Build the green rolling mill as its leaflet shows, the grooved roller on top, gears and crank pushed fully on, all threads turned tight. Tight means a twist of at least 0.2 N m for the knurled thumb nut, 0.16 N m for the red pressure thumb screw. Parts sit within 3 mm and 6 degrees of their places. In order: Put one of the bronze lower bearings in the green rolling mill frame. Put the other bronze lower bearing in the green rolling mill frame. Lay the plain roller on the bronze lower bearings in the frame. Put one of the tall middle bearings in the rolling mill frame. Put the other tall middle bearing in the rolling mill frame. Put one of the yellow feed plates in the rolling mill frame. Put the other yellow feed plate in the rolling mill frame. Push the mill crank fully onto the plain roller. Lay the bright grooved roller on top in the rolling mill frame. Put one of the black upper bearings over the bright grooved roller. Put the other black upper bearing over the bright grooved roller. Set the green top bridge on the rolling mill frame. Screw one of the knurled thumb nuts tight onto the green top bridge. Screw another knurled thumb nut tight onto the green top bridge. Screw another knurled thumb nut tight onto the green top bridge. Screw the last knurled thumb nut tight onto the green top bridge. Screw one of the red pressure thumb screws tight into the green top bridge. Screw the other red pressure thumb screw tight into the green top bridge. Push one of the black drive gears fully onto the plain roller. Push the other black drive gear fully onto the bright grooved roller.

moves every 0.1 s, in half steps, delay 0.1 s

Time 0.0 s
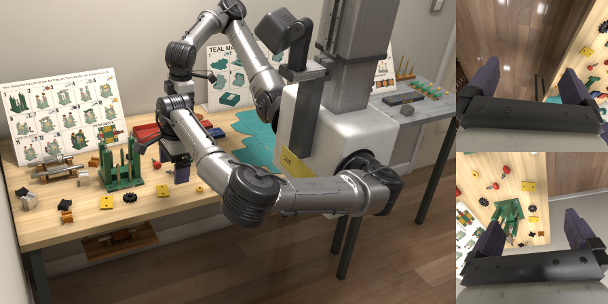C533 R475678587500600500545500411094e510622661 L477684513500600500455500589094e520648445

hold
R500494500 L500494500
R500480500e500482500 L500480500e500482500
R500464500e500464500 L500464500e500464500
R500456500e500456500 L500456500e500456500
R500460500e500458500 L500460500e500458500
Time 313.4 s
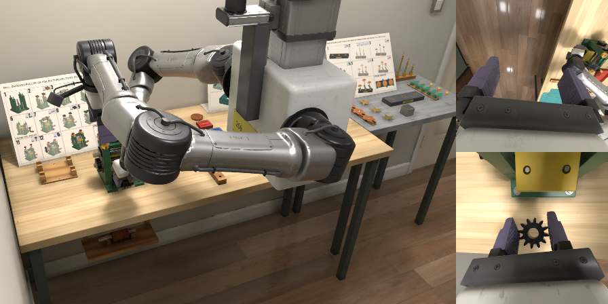C533 R429738577474590534578499562046e446657633 L436646498500600500459500591094e476611428

R461398504465448459500
R453412507470446455500
R445430513475444452500
R431456518478444446500
R418482523483444446500
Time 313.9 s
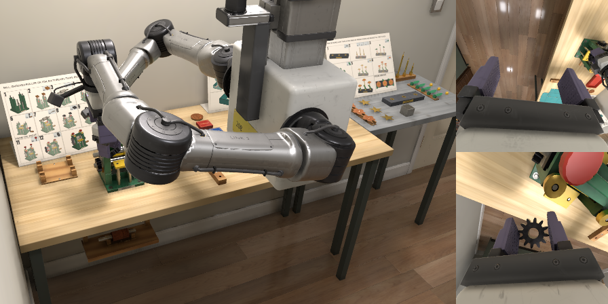C533 R418713579505600500537498593046e455641646 L436646498500600500459500591094e476611428

R414508525488446447500e425520428
R420526526496450451500e414526406
R432544525502450452500
R448560523506448451500
R471572518511450455500
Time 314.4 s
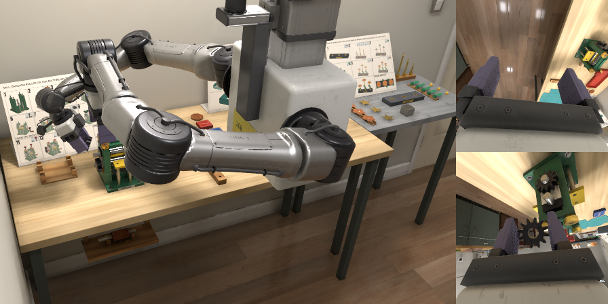C533 R397716586552585506489500599046e436647626 L436646498500600500459500591094e476611428

R494576512515458462500
R511560512513468473500
R522534514507482485500
R519514513504492495500
R510506507
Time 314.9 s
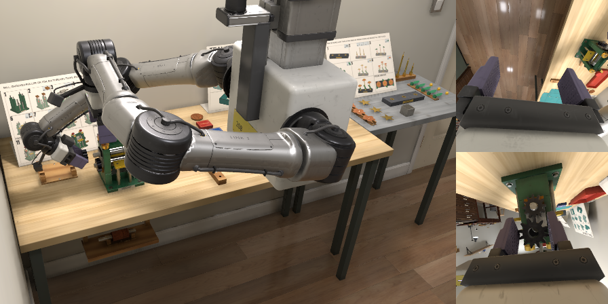C533 R395731590569565532457501590046e428660603 L436646498500600500459500591094e476611428

hold
R500500500
hold
R501500502
R507500502496500498500
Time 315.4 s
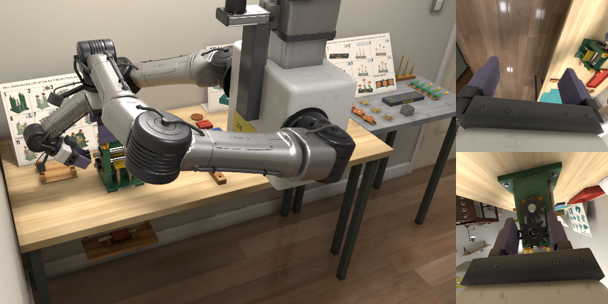C533 R396732591569564533456500590046e428660604 L436646498500600500459500591094e476611428

R509500506
R510500507497500500500
R511500505
R511498505
R509498506
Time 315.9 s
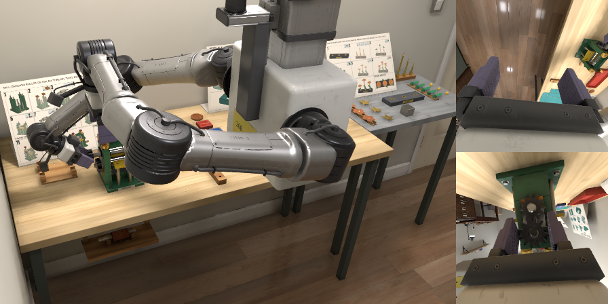C533 R399732592569565532456503590046e430660608 L436646498500600500459500591094e476611428

R509498506
R511500505
R511500505
R509500506
R509500506
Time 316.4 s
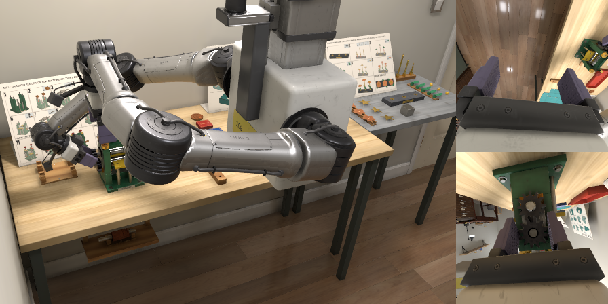C533 R402732593569565532456503590046e431659611 L436646498500600500459500591094e476611428

R511500505
R508500504
R504500502
hold
hold
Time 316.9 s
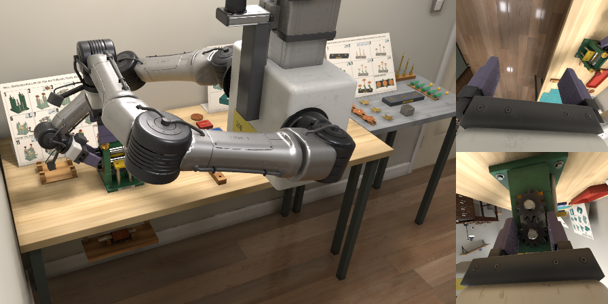C533 R404732594569565532456503590046e432658613 L436646498500600500459500591094e476611428

R500500500500500500510
R500500500500500500507
hold
hold
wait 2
R500498500
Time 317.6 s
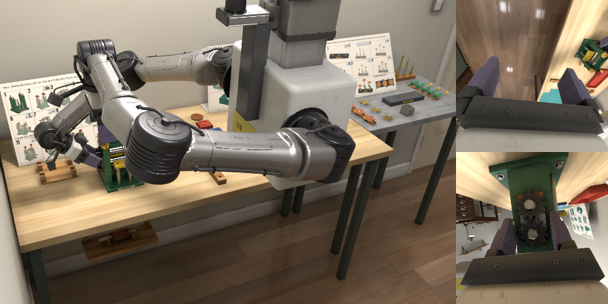C533 R404732594569565532456503590053e432658613 L436646498500600500459500591094e476611428

R488486494
R472470488
R459444481e480468475
R456422480e473444473
R461426484e478442476
